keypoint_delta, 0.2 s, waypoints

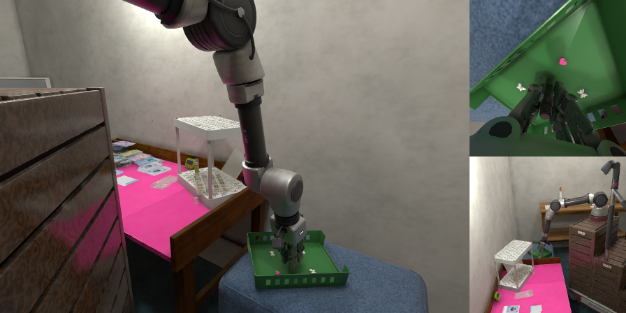R 169 481 598, 21 96 19, -66 0 75, 16. Camera 477, 0 29 96, 100 -1 0

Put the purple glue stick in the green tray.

R500503500516499479481499519
